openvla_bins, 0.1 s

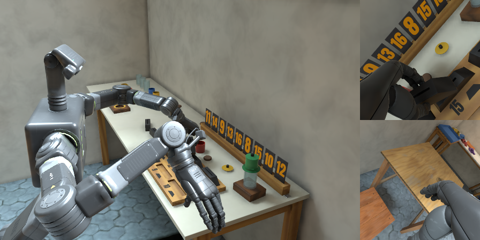R 61 244 844, 1 92 40, 72 27 -64, 96, tips 15 -12 123, 21 106 124, 4 106 125, -13 107 122, -28 104 102. L 56 114 1603, 1 92 40, -99 6 -12, 27, tips 14 -24 124, 24 -65 126, 6 -66 125, -10 -42 56, -22 -42 51. Base. Camera 850, -1 -92 -40

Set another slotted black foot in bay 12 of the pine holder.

128 128 128 128 128 128 255 128 128 128 128 128 128 128 128 128 128 128 128 128 128 128 118 137 115 128 118 123 32 128 128 128 128 128 128 128 128 128 128 128 128 128 128 128 128 128 128
